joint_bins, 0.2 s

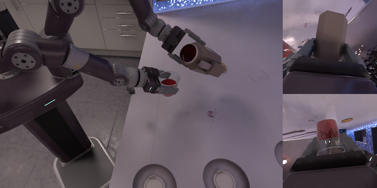R joints -69 65 8 59 4 -15 -3, 324 492 130, 33 82 -47, -93 38 1, 77. L joints 79 31 15 112 -67 -57 -36, 316 615 205, 85 35 -39, 10 63 77, 92. Torso joints 840. Camera 693 122 683, -55 34 -76, 59 81 -6

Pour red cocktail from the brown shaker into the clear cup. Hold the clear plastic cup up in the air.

132 134 128 122 120 127 136 197 126 137 118 115 118 146 171 221 128
